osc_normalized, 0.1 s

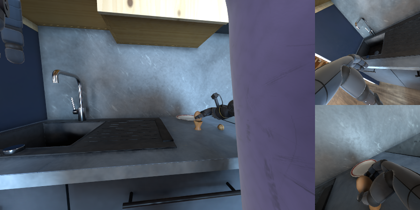R 392 -661 74, 88 6 -48, 7 -100 1, 36, tips 17 13 106, 26 64 107, 7 64 107. L 409 -61 249, -1 0 -100, -100 0 1, 83, tips 17 11 104, 26 -92 107, 7 -92 107. Head -52 6. Camera 217 -74 193, 62 -78 -10, -78 -62 0

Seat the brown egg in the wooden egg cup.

[0.001, -0.001, -0.027, 0.001, -0.001, 0.005, 0.50, 0.000, 0.000, 0.000, 0.000, 0.000, 0.000, 0.000, 0.000, 0.000, 0.000, 0.000, 0.000, 0.000, 0.000, 0.000, -1.00, 0.000, 0.000, 0.000, 0.000, 0.000, 0.000, 0.000, 0.000, 0.000, 0.000, 0.000]
